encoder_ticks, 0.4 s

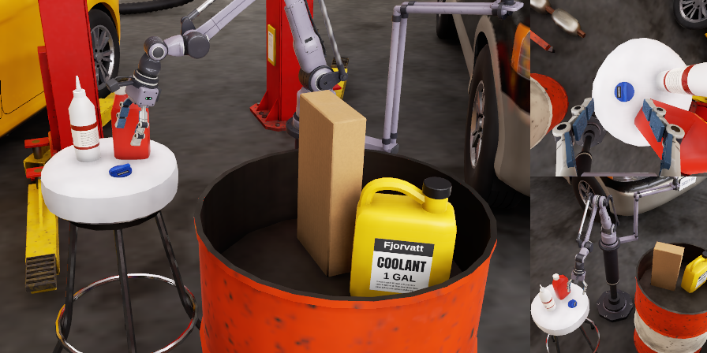R joints 33 19 124 -6 69 -13, 426 -310 953, 24 -28 -93, -34 -92 19, 80. Camera 1566 909 1672, -73 -51 -46, -57 82 0
2427,2269,3457,1974,2837,1895,80

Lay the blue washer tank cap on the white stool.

2393,2215,3388,1961,2840,1932,80
